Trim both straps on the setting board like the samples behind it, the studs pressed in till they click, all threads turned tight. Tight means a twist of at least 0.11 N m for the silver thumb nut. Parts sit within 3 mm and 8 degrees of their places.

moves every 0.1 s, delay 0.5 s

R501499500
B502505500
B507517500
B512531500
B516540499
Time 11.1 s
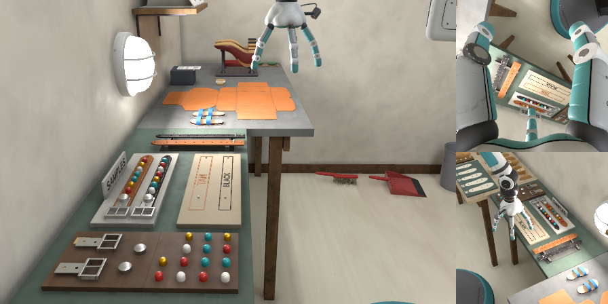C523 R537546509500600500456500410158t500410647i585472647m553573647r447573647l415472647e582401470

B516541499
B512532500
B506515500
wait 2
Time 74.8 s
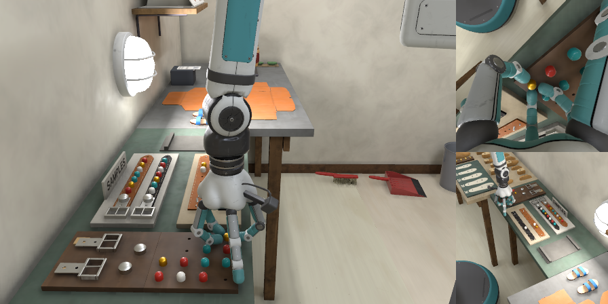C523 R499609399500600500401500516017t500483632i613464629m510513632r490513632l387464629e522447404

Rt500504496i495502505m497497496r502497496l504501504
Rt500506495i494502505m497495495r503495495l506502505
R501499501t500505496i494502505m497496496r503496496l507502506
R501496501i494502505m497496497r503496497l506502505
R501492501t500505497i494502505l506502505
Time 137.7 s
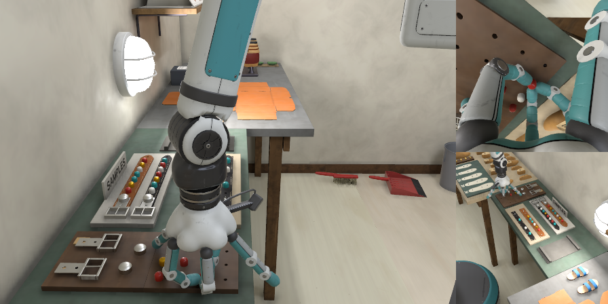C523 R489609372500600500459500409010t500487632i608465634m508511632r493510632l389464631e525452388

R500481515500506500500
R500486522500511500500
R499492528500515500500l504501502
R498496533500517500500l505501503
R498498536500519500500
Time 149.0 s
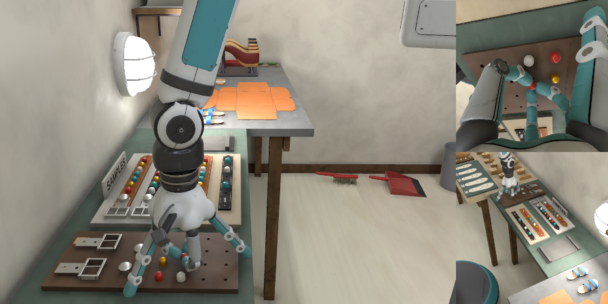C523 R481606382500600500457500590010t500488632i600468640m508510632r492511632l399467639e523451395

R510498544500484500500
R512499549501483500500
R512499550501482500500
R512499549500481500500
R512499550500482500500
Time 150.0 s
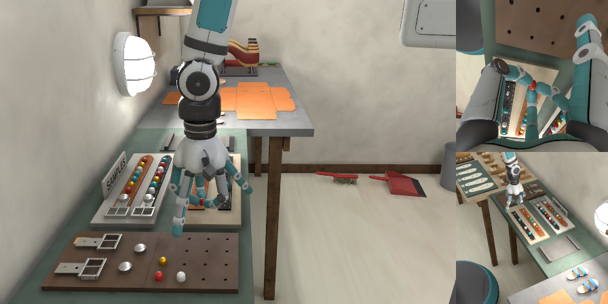C523 R487599417500600500424500565010t500488632i594470644m508510632r492511632l400467640e523440418

R512499550500481499500
R511500549500482498500
R511501546500484498500
R509503539501488498500
R507506530501493498500
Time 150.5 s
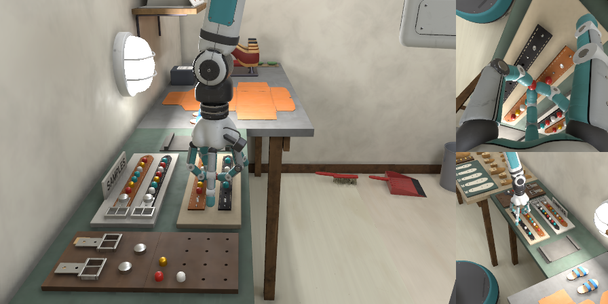C523 R494599447500600499405500532010t500488632i594470644m508510632r492511632l400467640e526439442

R504510518501497498500
R503512509500499498500
R502508503
hold
hold
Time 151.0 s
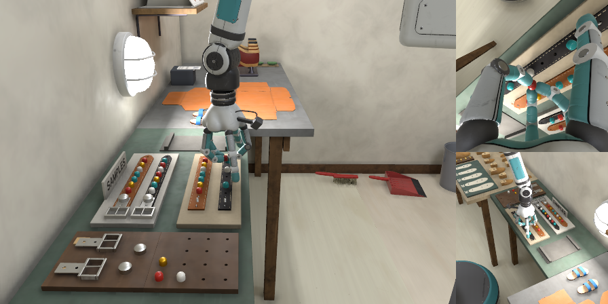C523 R498599469503600499400503506010t500488632i594470644m508510632r492511632l400467640e529441455

hold
R500500500t500504497m498497498r502497498
R500501501t500503498i500500499m499498499r501498499
R501502501t500502498i501500499
R501502500t500502499l499500499
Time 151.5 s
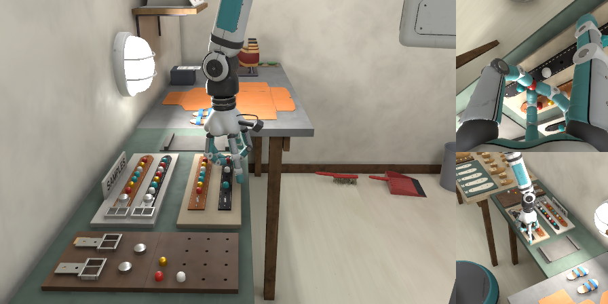C523 R499604474506600500400506503010t500488632i594470644m508510632r492511632l400467640e529446458

R501502500m499498499r501499499l498499498
R501502500t500502499i503499498l497499497
R501502500i504498497l499500499
R501502500i505498497m499499499l501500500
R501502500t500501499i504498497
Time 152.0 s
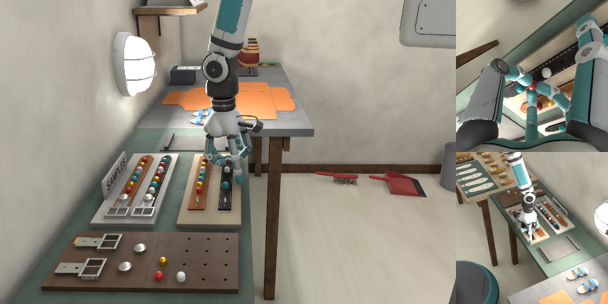C523 R499605474506600500400506503010t500487632i594470643m508511632r492511632l400468640e529447458

R501502500i504499498l501500500
Ri503499498r500499499l499500499
Rl498500499
Ri501500499r500499500
Ri501500499l498499499
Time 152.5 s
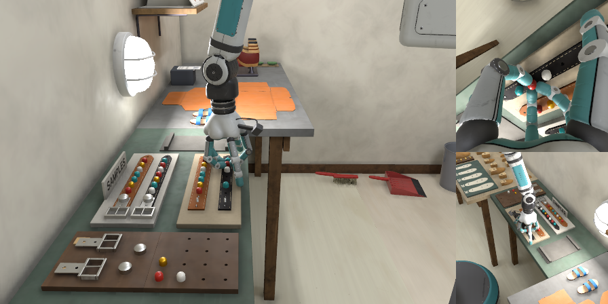C523 R499607474506600500400506503011t500487632i599468640m508511632r492511632l400467639e528449458

hold
Rt500501500m500499500r501500500l501500500
Rt500499500i500500501m501500500r500500499
Rm501501500r499501500
Rt500499500i499500501
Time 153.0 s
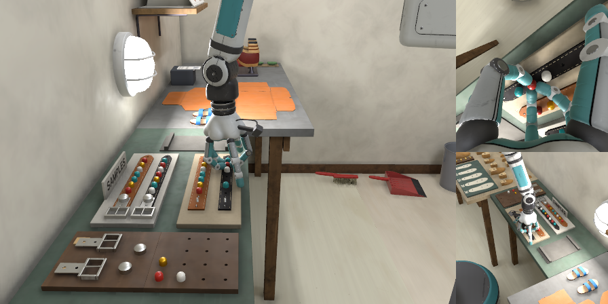C523 R499607474506600500400506503011t500487632i602467638m508511632r491511632l397467637e528449458

Rt500499500i499500500m501502500r499502500
Rt500496500i499500500m502503500r498503500
Rm502503500
Ri506498496l495499497
Ri508497494l492497494
Rt500499500i508497493r500501500l491497493
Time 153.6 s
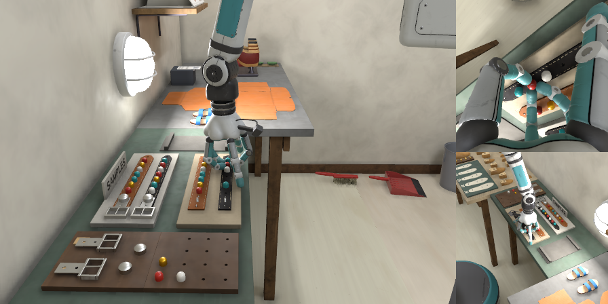C523 R499607474506600500400506503013t500486633i603467638m509511632r491512632l399467638e528449458

Rm500501500
Ri504499497
hold
Rl498500499
hold
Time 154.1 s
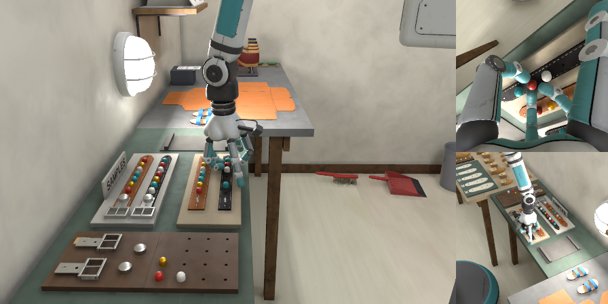C523 R499607474506600500400506503020t500482633i607465635m511514632r489514632l395466635e528449458

R501498501l499500499
R501493501500500501500i501500499
R502489500500500502500
R502485498500500503500
R501484496500500503500
